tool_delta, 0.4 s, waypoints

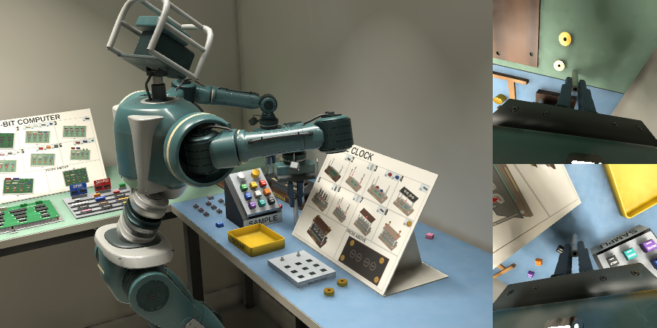R 110 637 1733, 0 100 0, -99 0 -16, 13. L 52 638 2190, -1 100 0, 88 1 47, 13. Base. Camera 1512, -2 28 96, 100 5 0

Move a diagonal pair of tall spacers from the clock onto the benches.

R500500508500500500495 L500500504500500500495 B500500500
